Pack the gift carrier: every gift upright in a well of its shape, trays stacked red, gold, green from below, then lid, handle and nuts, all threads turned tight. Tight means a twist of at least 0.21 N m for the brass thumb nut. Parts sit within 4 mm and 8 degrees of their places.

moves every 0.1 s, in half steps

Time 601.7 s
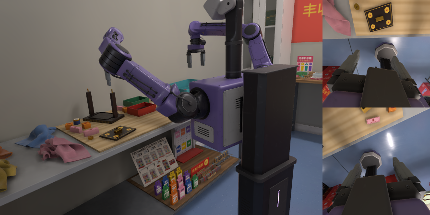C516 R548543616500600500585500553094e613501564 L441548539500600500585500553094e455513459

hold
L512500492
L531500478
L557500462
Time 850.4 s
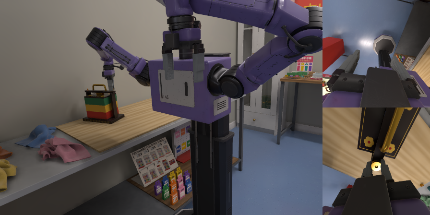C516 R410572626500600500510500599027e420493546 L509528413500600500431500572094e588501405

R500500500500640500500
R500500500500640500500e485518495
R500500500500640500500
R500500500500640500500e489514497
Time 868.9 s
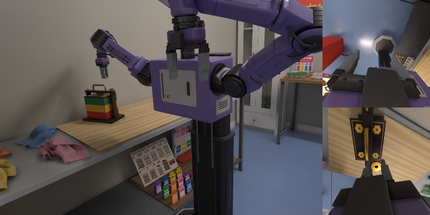C516 R398553642500600500516500599028e421494561 L512528413500600500430500571094e591501407

R443486506500418500500e504504526
R443490506500418500500e503506528
R441494507499416503500e501510529
R441496507499416503500
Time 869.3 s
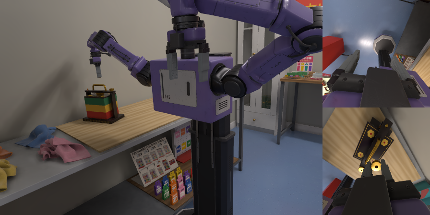C516 R388551643500600500469500595028e422495565 L512528413500600500430500571094e591501407

R441498507501416502500
R441498507501416502500
R439498506501416502500
R439498506500418500500e497528542
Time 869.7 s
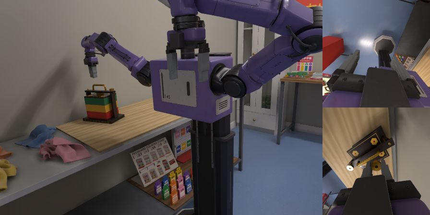C516 R378551644500600500428500570028e422497571 L512528413500600500430500571094e591501407

R439500506500418500500
R441500507500418500500
R441504507501416502500
R446508507499418503500
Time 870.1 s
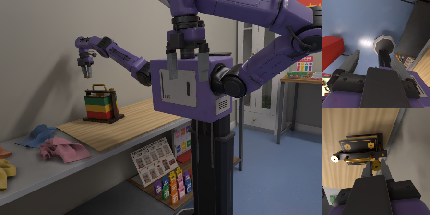C516 R368551645501600500404501529028e422503580 L512528413500600500430500571094e591501407

R461530505501426502500
R476554503499440503500
R489572502500462500500e482522485
R497572499
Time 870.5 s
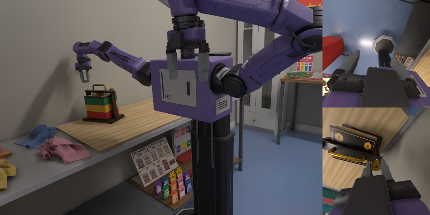C516 R364560645500600500400500497028e420509583 L512528414500600500430500571094e591501407

R500550500
hold
hold
hold
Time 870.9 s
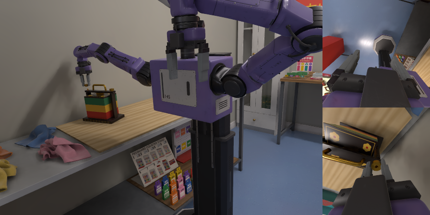C516 R364565645500600500400500496028e419511582 L512528414500600500430500571094e591501407

hold
hold
hold
R499504514
R499508526
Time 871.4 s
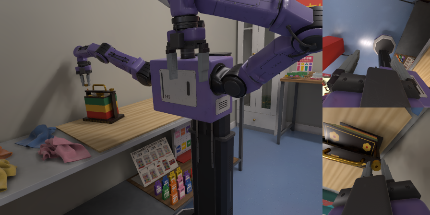C516 R364565646500600500400500496028e419511582 L512528413500600500430500571094e591501407

R500516528
R501520521
R499520510501500502500
R499518503
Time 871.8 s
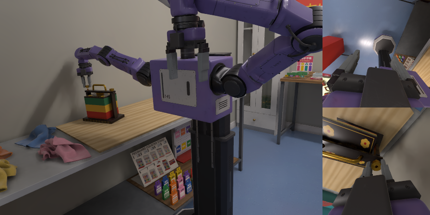C516 R364568650500600500400500496028e420515587 L512527414500600500430500571094e591501407

R499518498
R502520499
hold
R501510502
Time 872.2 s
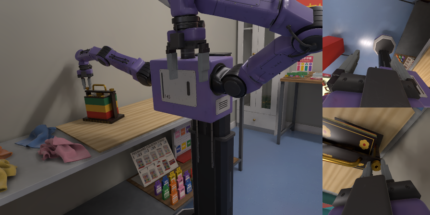C516 R364571649500600500400500496027e419515586 L512528413500600500430500571094e591501407

hold
hold
hold
R500502500500544500500
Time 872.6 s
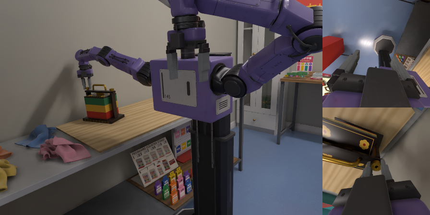C516 R364571649500600500400500496027e419516586 L512528413500600500430500571094e591501407

R500502500500588500500
R500502500500624500500
R500502500500636500500
R500502500500640500500e495508496
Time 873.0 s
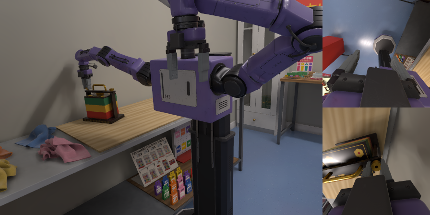C516 R364571649500600500419500558027e419515586 L512528413500600500430500571094e591501407

R500502500500640500500
R502502499500640500500
R502502499500640500500
R502502499498642501500
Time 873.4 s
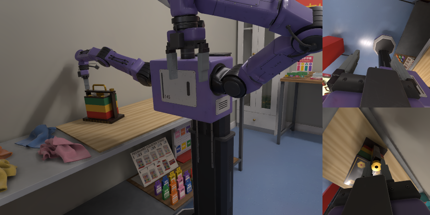C516 R364571649500600500484500599027e418516585 L512528414500600500430500571094e591501407

R502502499498642501500
R502502499500642500500e495506496
R502502499500642500500
R502500499498640501500
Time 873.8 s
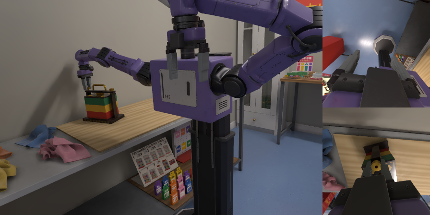C516 R364571650500600500560500580027e418517585 L512527414500600500430500571094e591501407

R502500499498636501500
R502500499500612500500
R502500499500584500500
R502500499500560500500
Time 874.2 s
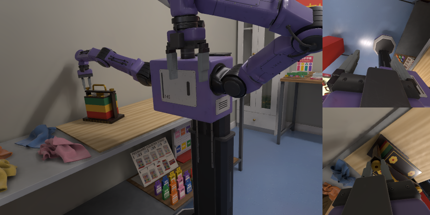C516 R364571650500600500595500531027e418517585 L512528414500600500430500571094e591501407

R501500497501550502500
R501500497501548502500
R501500497500552500500e494504494
R501500497498578501500
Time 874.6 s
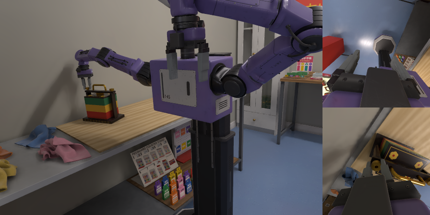C516 R364571650500600500600500504027e418517585 L512527414500600500430500571094e591501407

R501500497498606501500
R501500497498628501500
R501500497499636503500
R499500498499638503500
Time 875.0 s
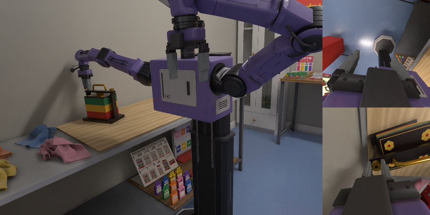C516 R364571650500600500579500438027e417517585 L512527414500600500430500571094e591501407

R499500498501640502500e496504498
R499500498500640500500
R499500498500634500500
R499500498501596502500
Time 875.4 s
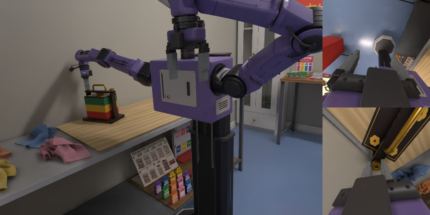C516 R364571649500600500513500401027e417518585 L512528414500600500430500571094e591501407

R499500498501554502500
hold
hold
hold
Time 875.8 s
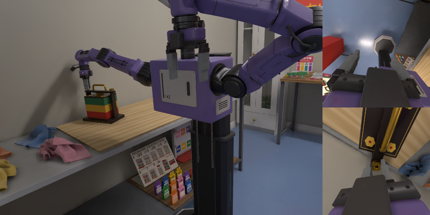C516 R364571649500600500498500400027e417517584 L512528414500600500430500571094e591501407

R500500500500498500500
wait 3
R499500498500498500512
hold
R500500500500500500500
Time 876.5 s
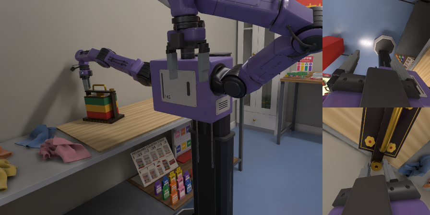C516 R364571649500600500499500400039e417518584 L512528413500600500430500571094e591501407

hold
R500500500500478500500
R500500500500434500500
R500500500500394500500e496502498
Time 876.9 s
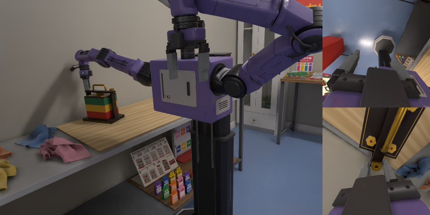C516 R364571649500600500510500400039e417518585 L512528413500600500430500571094e591501407

R500498500500372500500
R500500500500366500500
R500500500500364500500
R500500500500362500500
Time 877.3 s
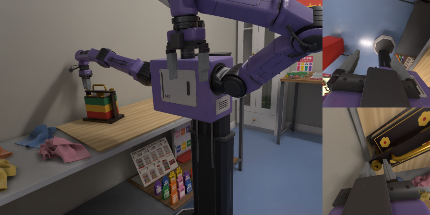C516 R364571649500600500574500433039e417518585 L512528413500600500430500571094e591501407

R502500499500362500500
R502500499500362500500e499500498
R502500499500362500500
R500498500502362499500
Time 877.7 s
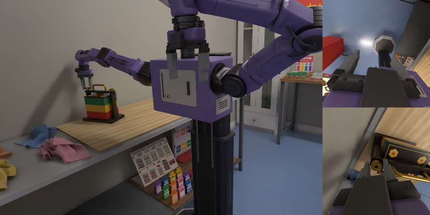C516 R364571649500600500600500506039e417517585 L512528413500600500430500571094e591501407

R500500500500362500500
R500498500500362500500
R501500502500362500500e501502502
R500500500500362500500
